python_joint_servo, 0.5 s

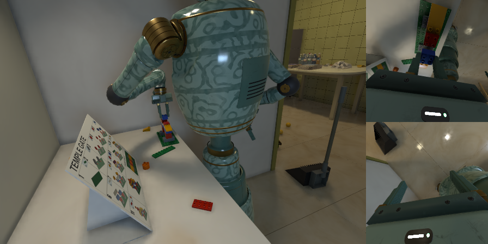R joints -44 9 0 117 134 111 113, 26 -335 732, -34 -30 -89, -62 78 -3, 110. L joints 53 23 -74 107 111 -132 103, 333 78 903, -18 8 -98, -40 -92 0, 30. Torso joints 396. Base. Camera -492 624 1240, 72 -59 -37, -66 -75 -8
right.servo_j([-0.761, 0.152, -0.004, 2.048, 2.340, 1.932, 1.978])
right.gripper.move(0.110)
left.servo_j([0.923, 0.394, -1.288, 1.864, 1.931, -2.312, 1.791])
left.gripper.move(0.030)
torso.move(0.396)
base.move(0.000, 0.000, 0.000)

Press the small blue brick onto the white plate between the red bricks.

left.servo_j([0.896, 0.389, -1.285, 1.854, 1.881, -2.299, 1.768])
left.gripper.move(0.021)
